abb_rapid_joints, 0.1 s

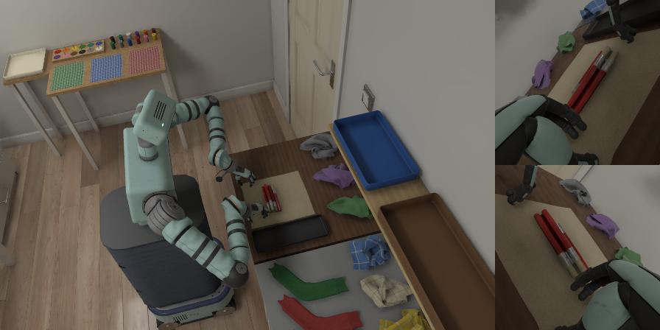R joints 51 55 -67 133 48 -93 102, 407 -119 792, 2 0 -100, 97 26 2, 46, tips 11 9 104, 20 69 107, 2 67 106. L joints 67 48 -84 131 48 -96 118, 402 70 791, 4 -1 -100, -96 27 -4, 30, tips 12 -17 104, 19 -60 106, 3 -61 106. Torso joints 202. Base. Camera 283 -1055 2262, 8 64 -76, 97 -22 -9
T_ROB_R: MoveAbsJ [51.0,54.8,-67.0,132.9,47.9,-93.2,102.4], vmax, fine, tool0;
T_ROB_R: g_MoveTo 46.1;
T_ROB_R: Set_thumb [11.3,9.2,103.6];
T_ROB_R: Set_index [19.8,69.0,106.6];
T_ROB_R: Set_middle [2.3,66.9,105.9];
T_ROB_L: MoveAbsJ [67.2,48.1,-83.9,130.7,48.2,-95.9,118.4], vmax, fine, tool0;
T_ROB_L: g_MoveTo 30.4;
T_ROB_L: Set_thumb [11.5,-17.3,104.0];
T_ROB_L: Set_index [19.3,-60.0,106.0];
T_ROB_L: Set_middle [2.9,-60.5,105.8];
Set_torso [201.7];
Set_base [0.0,0.0,0.0];

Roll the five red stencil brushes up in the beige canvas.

T_ROB_R: MoveAbsJ [50.5,56.3,-67.0,133.1,46.7,-89.9,100.1], vmax, fine, tool0;
T_ROB_R: g_MoveTo 48.0;
T_ROB_R: Set_thumb [11.0,7.9,103.3];
T_ROB_R: Set_index [18.9,69.4,105.8];
T_ROB_R: Set_middle [2.9,69.9,105.9];
T_ROB_L: MoveAbsJ [66.2,49.2,-84.4,131.8,45.5,-95.0,117.9], vmax, fine, tool0;
T_ROB_L: g_MoveTo 32.2;
T_ROB_L: Set_thumb [12.5,-16.9,104.1];
T_ROB_L: Set_index [18.5,-61.6,105.8];
T_ROB_L: Set_middle [2.6,-60.8,106.0];
